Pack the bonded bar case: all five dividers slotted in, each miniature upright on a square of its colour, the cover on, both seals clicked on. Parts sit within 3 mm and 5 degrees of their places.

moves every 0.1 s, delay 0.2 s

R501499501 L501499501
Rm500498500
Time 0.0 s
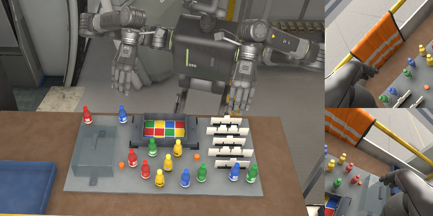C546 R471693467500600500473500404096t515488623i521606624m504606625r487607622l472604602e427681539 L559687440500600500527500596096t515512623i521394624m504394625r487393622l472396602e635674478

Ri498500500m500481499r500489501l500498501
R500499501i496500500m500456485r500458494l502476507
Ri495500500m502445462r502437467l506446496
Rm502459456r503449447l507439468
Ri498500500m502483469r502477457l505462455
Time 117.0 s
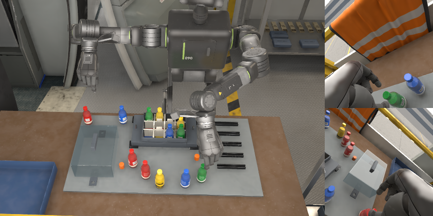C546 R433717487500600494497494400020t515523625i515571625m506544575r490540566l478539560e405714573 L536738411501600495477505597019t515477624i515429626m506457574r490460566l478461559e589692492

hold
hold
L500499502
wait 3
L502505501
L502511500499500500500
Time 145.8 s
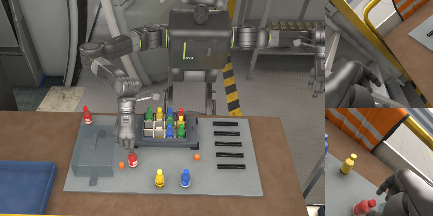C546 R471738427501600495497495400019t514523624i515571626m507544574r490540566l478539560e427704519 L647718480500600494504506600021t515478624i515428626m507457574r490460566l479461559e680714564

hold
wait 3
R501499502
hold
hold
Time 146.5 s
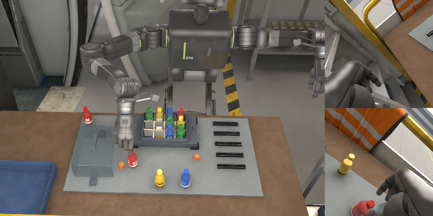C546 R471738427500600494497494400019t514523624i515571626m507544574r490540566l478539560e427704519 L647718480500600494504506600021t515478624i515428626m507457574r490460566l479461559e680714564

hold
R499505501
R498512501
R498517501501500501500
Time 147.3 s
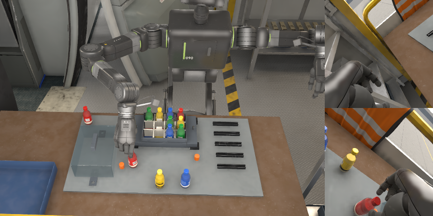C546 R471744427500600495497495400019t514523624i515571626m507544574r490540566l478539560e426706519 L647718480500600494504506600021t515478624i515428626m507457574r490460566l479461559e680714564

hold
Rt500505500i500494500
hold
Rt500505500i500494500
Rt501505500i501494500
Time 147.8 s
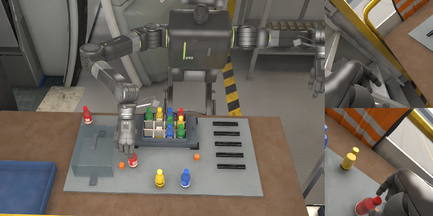C546 R471744427500600495497495400013t515527624i515566626m507544574r490540566l478539560e426706519 L647718480500600494504506600021t515478624i515428626m507457574r490460566l479461559e680714564

Ri501494500
Rt500504500i501494500
Rt500504500i501494500
Rt500505500i501494500
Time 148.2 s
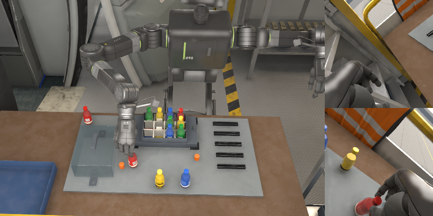C546 R471744427500600495497495400006t515531624i516560626m507544574r490540566l478539560e426706519 L647718480500600494504506600021t515478624i515428626m507457574r490460566l479461559e680714564

Rt500502499i500496498
Rt501507498i501491497m500500499r500500499l501500499
Rt501513496i502487495m500500497r500500497l501500497
Rt501515495i502487495
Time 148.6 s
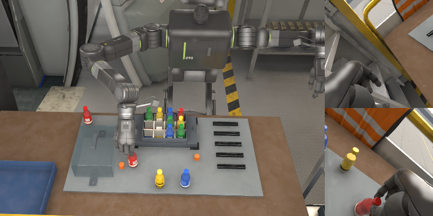C546 R471744427500600495497495400004t515532625i516557626m507544574r490540566l479539559e426706519 L647718480500600494504506600021t515478624i515428626m507457574r490460566l479461559e680714564

R499495502t501515495i502486495m500500497r500500497l501500497
R500489502500501500500m500500497r500500497l501500497
R503479507500504500500m500500497
R509470516500509500500m500500497r500500497l500500498
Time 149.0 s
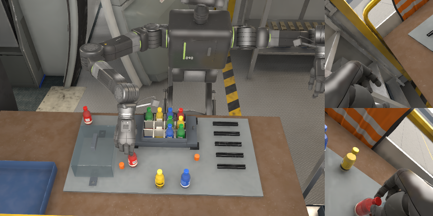C546 R471743427500600495497495400002t515533624i516557626m507544570r491540562l479539556e426705519 L647718480500600494504506600021t515478624i515428626m507457574r490460566l479461559e680714564

R516466527499512500500m500500497r499500497l500500498
R522469536500514500500
R525475541500514500500m500500497r500501498l500501498
R527480544500515500500
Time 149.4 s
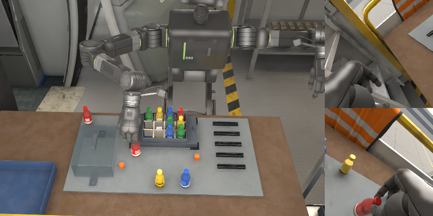C546 R477731438499600494480494402002t515533624i516557626m507544566r490540558l479539553e427700520 L647718480500600494504506600021t515478624i515428626m507457574r490460566l479461559e680714564

R527484545501515500500m500500497l500501499
R527486545501515500500m500501498r499501499l500501499
R527488545501514500500
R527490544501513500500e516474496
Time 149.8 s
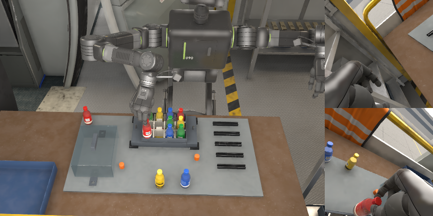C546 R488725455498600494461494408003t515533624i516557626m507545563r490541557l478541551e430693519 L647718480500600494504506600021t515478624i515428626m507457574r490460566l479461559e680714564

R521496536501511500500r500502499l500501500e516472499
R513502524501508500500e512477501
R505507513501505500500e506490500
R501504505
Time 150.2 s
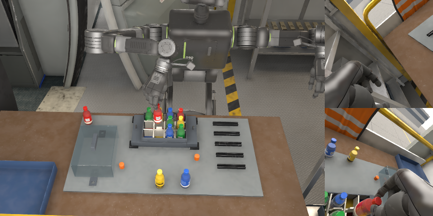C546 R496724468497600495449494414003t515533624i516557626m507545563r490543556l478542551e435684518 L647718480500600494504506600021t515478624i515428626m507457574r490460566l479461559e680714565

hold
hold
hold
R499502500500500499500
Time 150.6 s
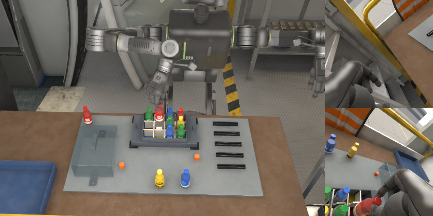C546 R496725468497600495448494415003t515533624i516557626m507545563r490543556l478542551e436683518 L647718480500600494504506600021t515478624i515428626m507457574r490460566l479461559e680714565

R498506499499500498500
R498514499
R498522500
R499532501
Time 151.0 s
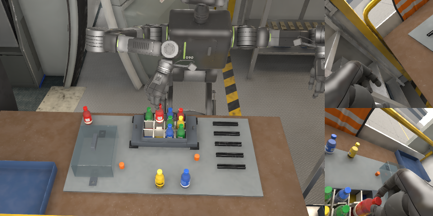C546 R496727468499600495448495415003t515533624i516557626m507545563r490543556l478542551e435685518 L647718480500600494504506600021t515478624i515428626m507457574r490460566l479461559e680714565

R499537501
R499532501
R499521501
R499509501
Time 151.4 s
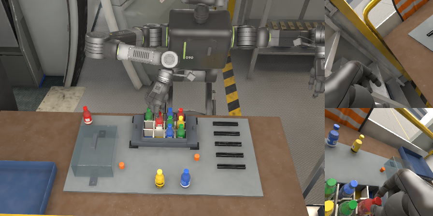C546 R496741468499600495448495415003t515533624i516557626m507545563r490543556l478542551e434691516 L647718480500600494504506600021t515478624i515428626m507457574r490460566l479461559e680714565

hold
hold
hold
hold
hold
